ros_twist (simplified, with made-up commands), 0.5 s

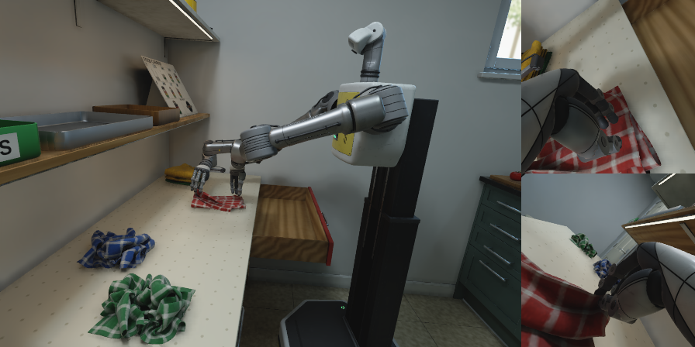R 689 -240 866, 20 57 -79, 4 80 59, 0, tips 19 51 132, 29 60 136, 6 59 136, -12 53 132. L 499 -241 864, -1 14 -99, -12 98 14, 18, tips 16 -33 134, 25 -66 136, 6 -67 135, -11 -65 132. Base. Camera 514 1059 1313, -8 -96 -26, -100 7 7

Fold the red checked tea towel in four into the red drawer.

right_twist: {linear: {x: -0.001, y: 0.002, z: -0.025}, angular: {x: -0.52, y: 0.15, z: 0.01}}
right_gripper: {position: 0.000}
right_thumb: {thumb_x: 0.000, thumb_y: 0.000, thumb_z: 0.000}
right_index: {index_x: 0.000, index_y: 0.000, index_z: 0.000}
right_middle: {middle_x: 0.000, middle_y: 0.000, middle_z: 0.000}
right_ring: {ring_x: 0.000, ring_y: 0.000, ring_z: 0.000}
left_twist: {linear: {x: 0.006, y: 0.035, z: -0.009}, angular: {x: -0.18, y: -0.01, z: -0.05}}
left_gripper: {position: 0.005}
left_thumb: {thumb_x: 0.002, thumb_y: -0.010, thumb_z: 0.000}
left_index: {index_x: 0.000, index_y: 0.007, index_z: 0.000}
left_middle: {middle_x: 0.000, middle_y: 0.009, middle_z: 0.000}
left_ring: {ring_x: 0.000, ring_y: 0.004, ring_z: 0.000}
cmd_vel: {linear: {x: 0.000, y: 0.000}, angular: {z: 0.000}}
